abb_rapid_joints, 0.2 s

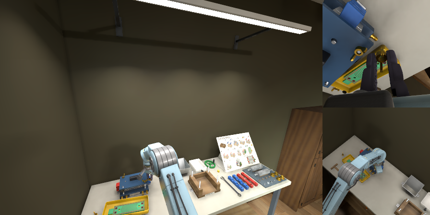R joints -8 50 -3 76 -15 62 22, 679 59 123, 2 -2 -100, -57 -82 1, 15. Torso joints 582. Base. Camera 29 158 773, 94 -27 -21, -28 -96 0
MoveAbsJ [-7.8,49.9,-3.4,76.3,-15.1,62.0,22.4], vmax, fine, tool0;
g_MoveTo 14.6;
Set_torso [581.6];
Set_base [0.0,0.0,0.0];

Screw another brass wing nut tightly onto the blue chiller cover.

MoveAbsJ [-6.3,55.9,0.7,62.4,-21.6,71.2,4.9], vmax, fine, tool0;
g_MoveTo 0.0;
